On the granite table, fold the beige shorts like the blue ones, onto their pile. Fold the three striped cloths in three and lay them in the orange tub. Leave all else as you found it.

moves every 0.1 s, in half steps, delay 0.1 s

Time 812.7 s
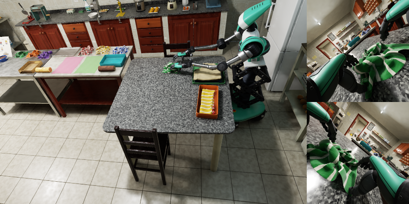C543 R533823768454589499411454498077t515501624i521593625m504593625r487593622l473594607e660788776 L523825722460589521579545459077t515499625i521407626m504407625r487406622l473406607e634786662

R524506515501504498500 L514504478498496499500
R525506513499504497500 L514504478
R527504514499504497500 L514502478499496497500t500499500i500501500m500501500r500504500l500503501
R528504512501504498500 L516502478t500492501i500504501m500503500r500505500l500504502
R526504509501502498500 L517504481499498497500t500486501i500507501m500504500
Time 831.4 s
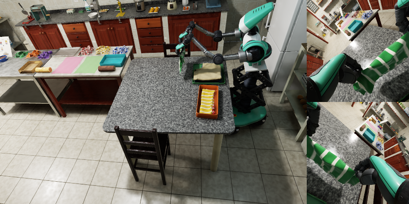C543 R548759747502600500401502513000t515553620i524558626m504557626r488550622l473553609e642755757 L535761695501600499594499467000t516452621i524445626m504446625r487452622l473450609e617755646

B499560499
B499563499
B499566499
B499568499
B499570499
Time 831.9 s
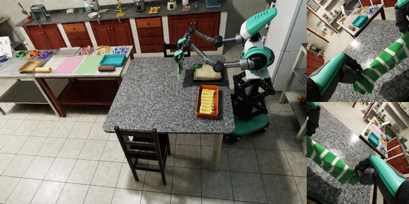C543 R541759717502600500401502513000t515553620i524558626m504557626r488550622l473553609e635755726 L529761664501600499594499466000t516452621i524445626m504446625r487452622l473450609e611755616

B499570499
B499570498
B499570498
B499569499
B499566499
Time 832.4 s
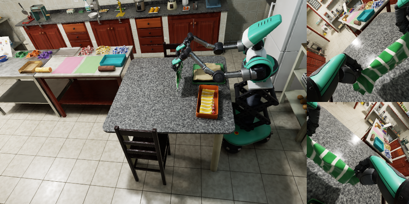C543 R534759682502600500401502514000t515553620i524558626m504557626r488550622l473553609e628755691 L521761630501600499594499466000t516452621i524445626m504446625r487452622l473450609e603755581

B499563499
B499559499
L501498503 B499555499
B499551499
B499546499
